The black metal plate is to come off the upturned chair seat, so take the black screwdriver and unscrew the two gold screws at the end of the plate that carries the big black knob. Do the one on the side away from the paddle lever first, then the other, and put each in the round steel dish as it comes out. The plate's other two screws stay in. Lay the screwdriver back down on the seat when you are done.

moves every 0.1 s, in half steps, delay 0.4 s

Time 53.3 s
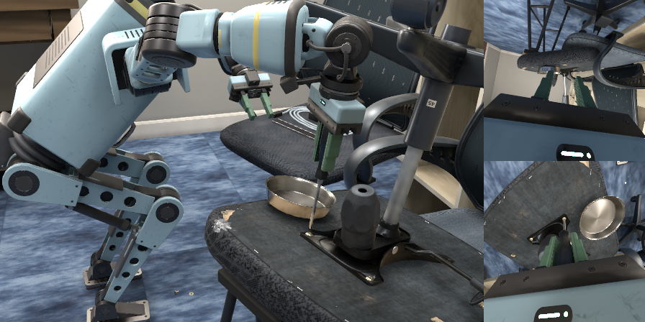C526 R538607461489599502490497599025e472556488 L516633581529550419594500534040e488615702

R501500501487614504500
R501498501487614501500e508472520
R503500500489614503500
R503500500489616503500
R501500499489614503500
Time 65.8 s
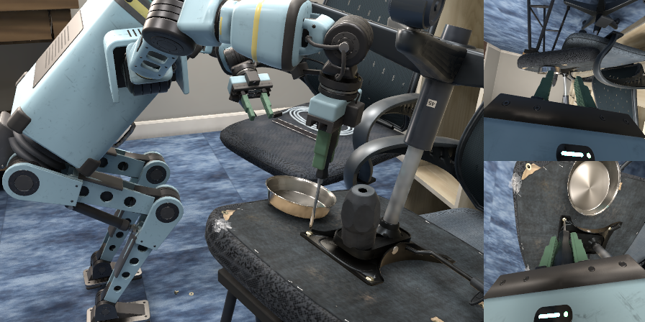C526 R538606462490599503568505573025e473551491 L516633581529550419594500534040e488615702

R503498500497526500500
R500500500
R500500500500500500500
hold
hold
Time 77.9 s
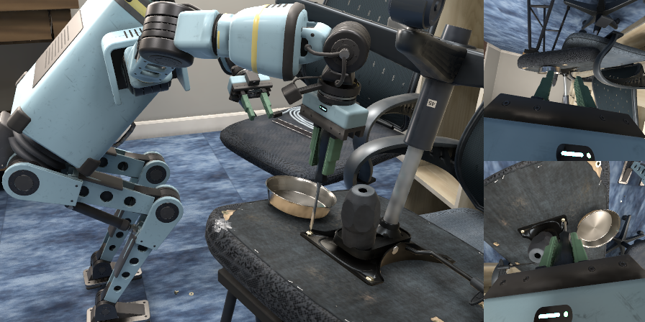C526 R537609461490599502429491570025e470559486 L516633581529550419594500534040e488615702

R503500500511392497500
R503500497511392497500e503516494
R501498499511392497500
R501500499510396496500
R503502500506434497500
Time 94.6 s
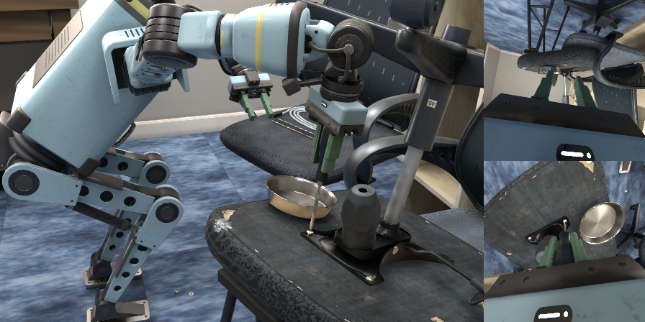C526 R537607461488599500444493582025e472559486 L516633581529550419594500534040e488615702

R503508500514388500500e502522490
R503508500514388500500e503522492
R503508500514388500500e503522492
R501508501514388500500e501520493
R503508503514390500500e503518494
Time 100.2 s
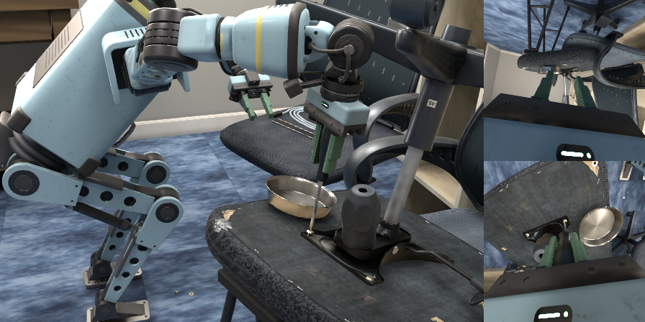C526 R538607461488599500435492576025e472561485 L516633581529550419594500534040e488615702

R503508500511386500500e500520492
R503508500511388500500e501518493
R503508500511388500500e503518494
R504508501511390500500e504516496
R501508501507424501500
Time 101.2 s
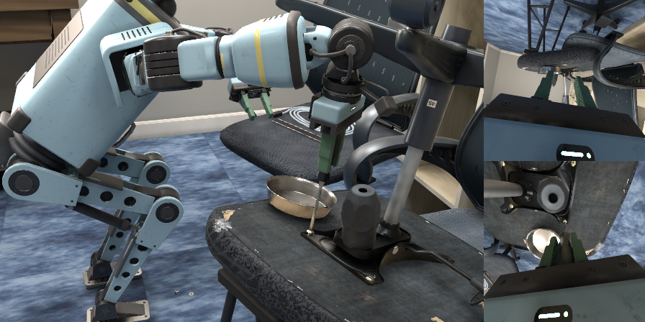C526 R540608461492600500450496413025e472569482 L516633581529550419594500534040e488615702

R500486500494546503500
R497492500490586501500
R497498497487606501500
R496498499486612503500e500480508
R494498500487610504500
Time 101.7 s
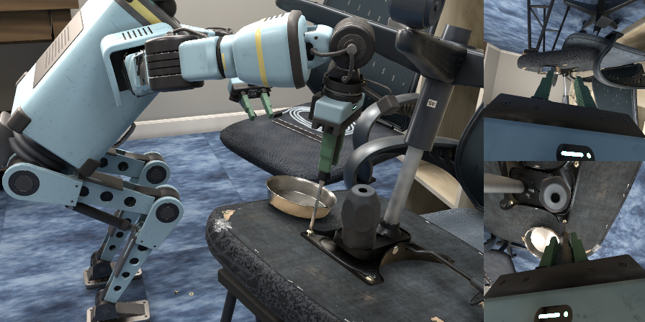C526 R540606460491600500445495416025e473567483 L516633581529550419594500534040e488615702

R494498500489610503500
R496500501487610501500e499482507
R496500501487610501500
R496498504487610501500
R496500504489610503500e503480511
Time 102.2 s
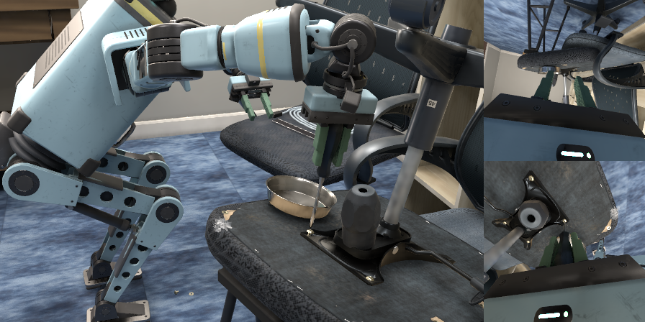C526 R539605460488599499401488501025e473563484 L516633581529550419594500534040e488615702

R499500504487612504500
R500498506487612501500
R500498506487610501500
R499500504489610503500e506478514
R501500504489612503500
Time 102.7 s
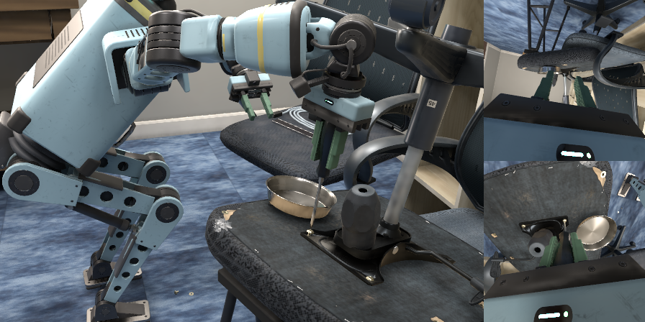C526 R538605461486599501452493587025e473558487 L516633581529550419594500534040e488615702

R503498503487610501500
R503500503486610503500
R504500504489610503500e508478520
R504500501487612501500
R504500499487604501500
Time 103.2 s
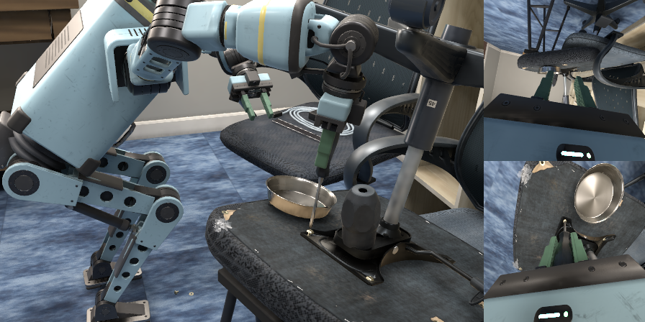C526 R538605462486599503552504586025e474553490 L516633581529550419594500534040e488615702

R503500500493564501500
hold
R500500500500504500500
hold
hold
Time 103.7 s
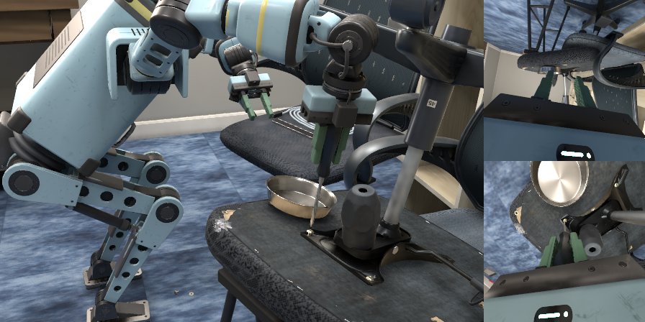C526 R539606463489599504599511504025e476548495 L516633581529550419594500534040e488615702

R499504501
R499510501
R499514501
R499512501500492500500
R496510501506454500500e499506493
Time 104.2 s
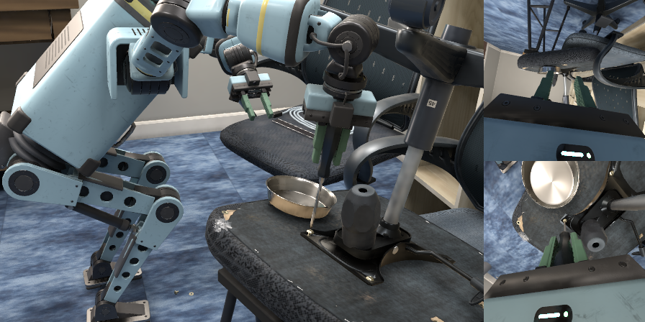C526 R539606463489599505599511500025e476548494 L516633581529550419594500534040e488615702

R494510500511412500500e494516486
R493508499514390500500e492524480
R494508497514388500500e492526480
R494508497514388500500e493526482
R494508497514388500500e493526482
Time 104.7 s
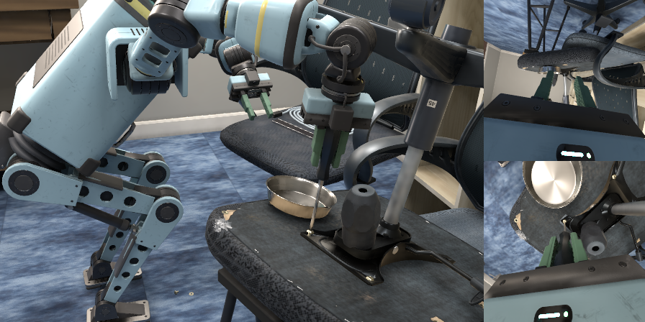C526 R539607463489599504597510523025e475550493 L516633581529550419594500534040e488615702

R496508496514386500500e494526483
R496508496514386500500e496524484
R499508496514388500500e494524486
R499508496514388500500e496524487
R499508496516388499500e496524487
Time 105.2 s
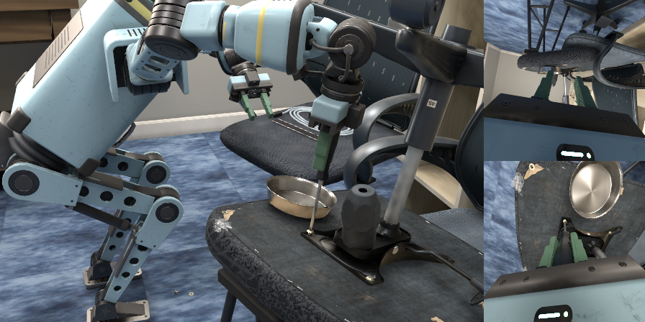C526 R538607462487599502529502596025e473555488 L516633581529550419594500534040e488615702

R500508497514388500500e497522489
R501508499514386500500e500522489
R503508497514386500500e500522489
R503508497514388500500e502522490
R503508500514388500500e502522490
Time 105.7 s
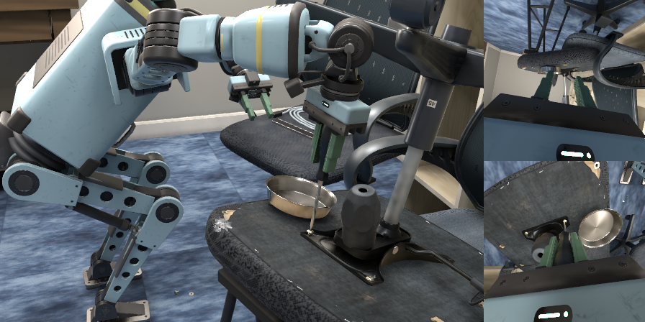C526 R538607461488599499432492573025e471561485 L516633581529550419594500534040e488615702

R503508500514386500500e501522493
R503508500514386500500e503520494
R503508503514388500500e503518494
R503508503511396500500
R501508501507434501500
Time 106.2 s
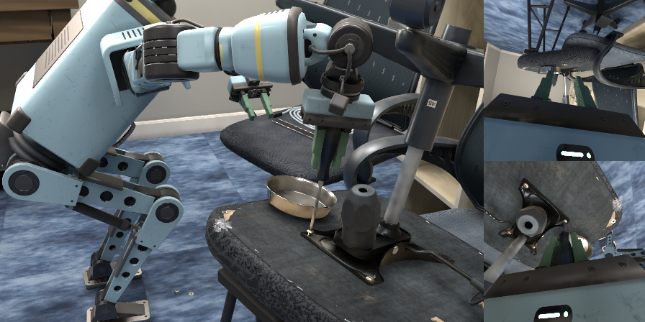C526 R539607460490600498403490477025e471566483 L516633581529550419594500534040e488615702

hold
R499508499501494501500
hold
hold
R500496500500500503500
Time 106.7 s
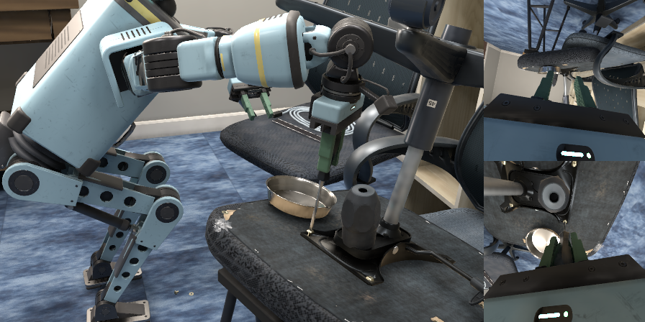C526 R540607461492600500450496413025e472569482 L516633581529550419594500534040e488615702

R501486501500508503500
R500484500494546503500
R497492500490588501500
R496500499487606501500e496466513
R494500497489608503500
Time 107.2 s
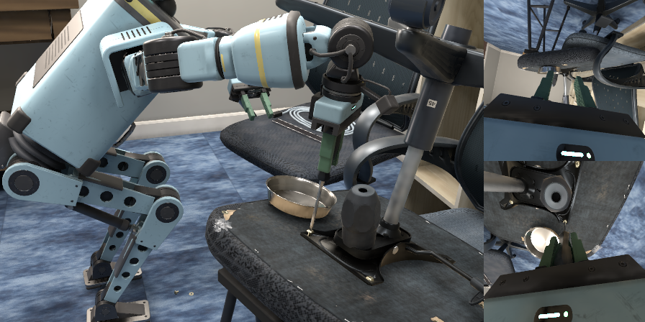C526 R540607461491600501451496413025e473568482 L516633581529550419594500534040e488615702

R494496500487610504500e501470516
R496500501486612503500
R494498503487610501500
R494498503487610501500e500480511
R496498504489610503500
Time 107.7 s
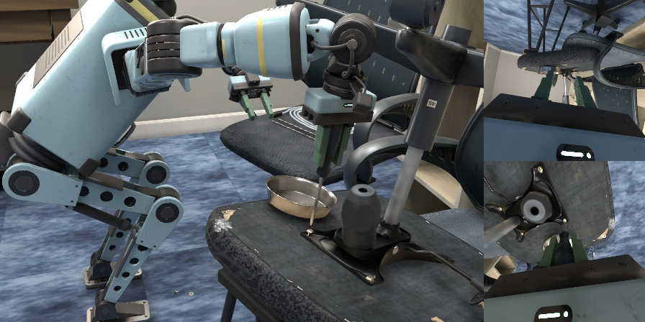C526 R539605461489599500403489480025e473561485 L516633581529550419594500534040e488615702

R499500504489612503500
R499500504489612503500e506478514
R499498504486610503500
R500498506486606503500
R500502506489602503500
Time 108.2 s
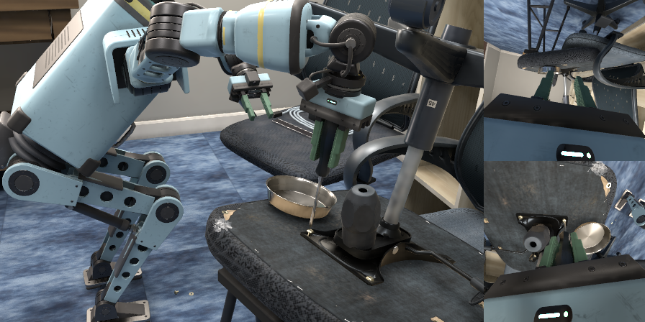C526 R538605461487599500427490568025e473557488 L516633581529550419594500534040e488615702

R503500503490604501500
R503498503487608501500
R503500503487610501500
R504500501487612501500e513478521
R504500501489610503500
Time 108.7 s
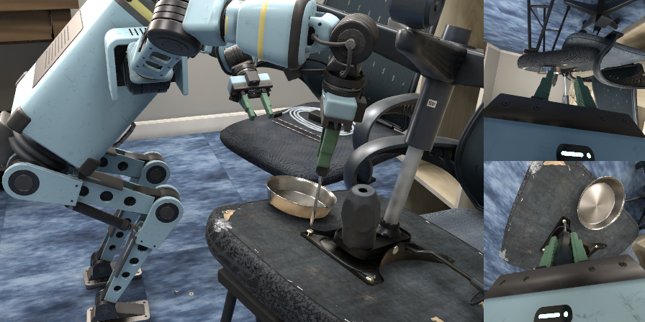C526 R538605462486599503529502596025e475551492 L516633581529550419594500534040e487615702

R504498501489606503500
R503500500491574503500
R501500499496530501500
hold
R500498500
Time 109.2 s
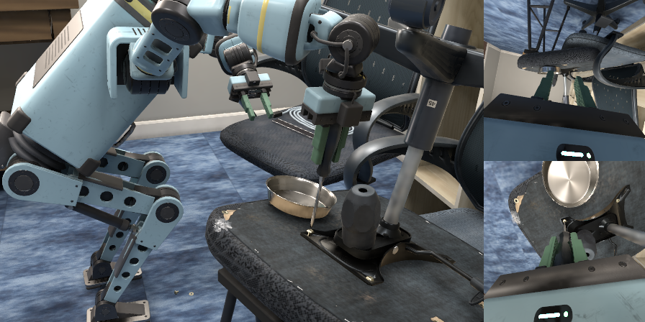C526 R539605463488599505597510523025e477546497 L516633581529550419594500534040e488615702

hold
R500504500500500500500
R499508499
R499512499e493508490
R497514500500498500500e492512486
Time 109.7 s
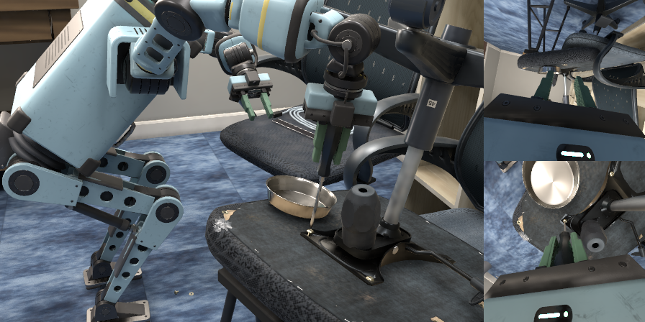C526 R539605463489599504599511500025e478546497 L516633581529550419594500534040e488615702

R497510500504464499500e489516483
R494508500510418499500e489520480
R494508500513394499500e490522479
R494508497513388499500e490524479
R494508497513390499500e492524480
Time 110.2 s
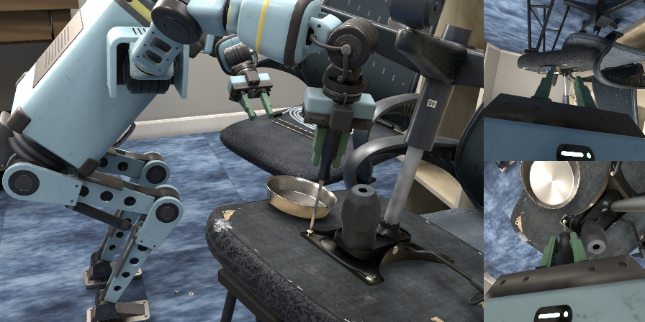C526 R539607463489599504599510511025e476548495 L516633581529550419594500534040e488615702

R496508496513394499500e494518486
R497508497513394499500e497514489
R497508497514392500500e496518487
R499508496514388500500e493524484
R499508496516388499500e494524483
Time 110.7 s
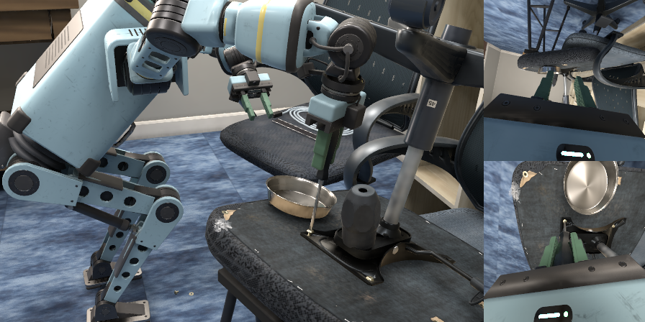C526 R538607462487599502545504589025e474553490 L516633581529550419594500534040e488615702

R499508496516388499500e494524486
R500508497514388500500e494524486
R503508497514388500500e496526487
R503508497514388500500e499524487
R503508497514386500500e499522490
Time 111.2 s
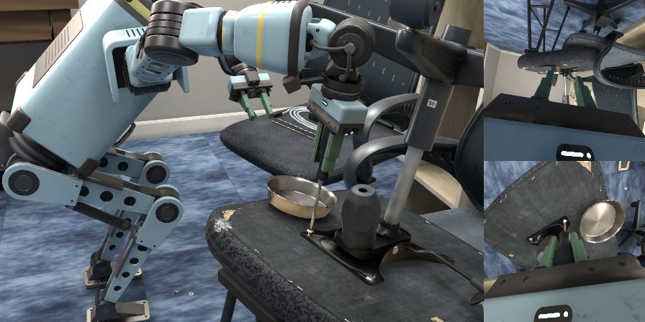C526 R538607461487599500447493584025e472557487 L516633581529550419594500534040e488615702

R503508500514386500500e499522490
R503508500514388500500e500522492
R503508500514388500500e500520492
R503508500514388500500e503520492
R503508503514388500500e503520494
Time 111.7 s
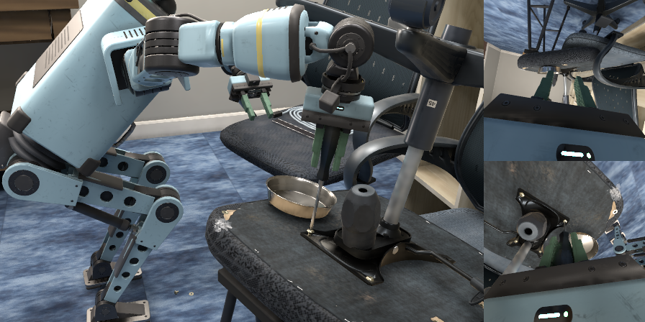C526 R539607460490599498401489495025e472563484 L516633581529550419594500534040e488615702

R501508501510414502500
R500506500504460501500
hold
hold
hold
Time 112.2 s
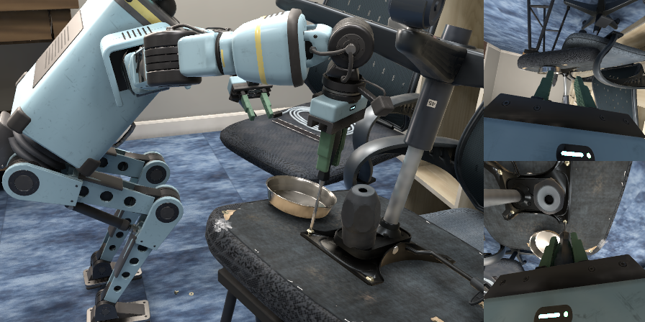C526 R540607461492600500447495415025e472567483 L516633581529550419594500534040e488615702

R500496500
R501486501499508501500
R500486500496546501500
R497492500490588501500
R496498499489606503500e499482507
